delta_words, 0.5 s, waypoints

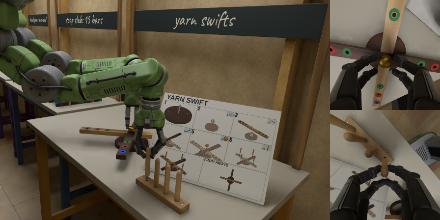R -29 358 753, 0 100 0, -100 0 2, 9, tips 18 -13 146, 18 12 146, -18 4 146, -18 -5 145. L -120 372 1056, 0 100 0, 10 0 -99, 34, tips 18 25 147, 18 -25 146, -18 -25 147, -18 25 146. Base. Camera 470, 2 27 96, 100 -7 0

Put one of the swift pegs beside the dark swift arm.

R left 20 up 50 away 80 ccw 8 close 9t500529483i500458470m500461470r500537471 L left 60 up 30 away 60 close 1t500501500i500500500m500500500r500500500 B500500500
